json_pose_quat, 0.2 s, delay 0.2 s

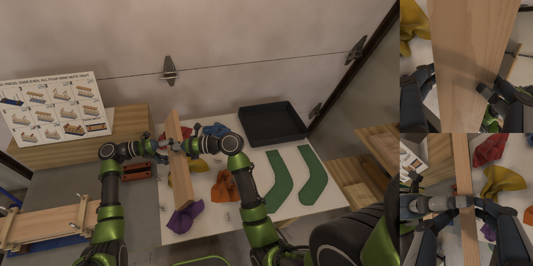R 525 -14 326, 42 46 -79, 0 -87 -50, 18, tips 0 -17 144, 12 19 146, -12 19 147. L 539 7 300, 1 -85 -52, 2 -52 85, 93, tips 0 54 145, 12 -56 146, -12 -56 146. Base. Camera 108 -14 977, 60 -11 -79, -18 -98 0
{"right": {"position": [0.525, -0.014, 0.326], "rotation": [0.253, -0.943, 0.054, -0.207], "gripper": 0.018, "thumb": [0.000, -0.017, 0.144], "index": [0.012, 0.019, 0.146], "middle": [-0.012, 0.019, 0.147]}, "left": {"position": [0.539, 0.007, 0.300], "rotation": [0.489, 0.872, 0.010, -0.002], "gripper": 0.093, "thumb": [0.000, 0.054, 0.145], "index": [0.012, -0.056, 0.146], "middle": [-0.012, -0.056, 0.146]}, "base": [0.000, 0.000, 0.000]}

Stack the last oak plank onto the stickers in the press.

{"right": {"position": [0.525, -0.014, 0.327], "rotation": [0.255, -0.943, 0.054, -0.207], "gripper": 0.030, "thumb": [0.000, -0.024, 0.145], "index": [0.012, 0.026, 0.147], "middle": [-0.012, 0.026, 0.147]}, "left": {"gripper": 0.078, "thumb": [0.000, 0.015, 0.139], "index": [0.012, -0.021, 0.143], "middle": [-0.012, -0.023, 0.145]}}
